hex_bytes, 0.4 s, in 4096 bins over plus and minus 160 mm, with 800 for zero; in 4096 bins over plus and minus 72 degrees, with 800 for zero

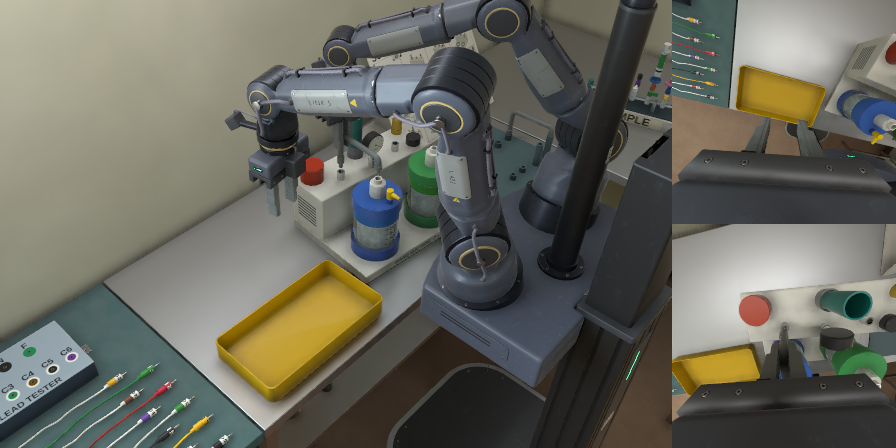R 13 872 1247, 0 100 0, 76 0 65, 11. L -95 797 956, 1 100 0, 56 0 83, 39. Base. Camera 1121, 0 66 75, 100 0 0

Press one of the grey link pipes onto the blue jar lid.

8007FE83D800800800FFC800800800800800800A64800800800
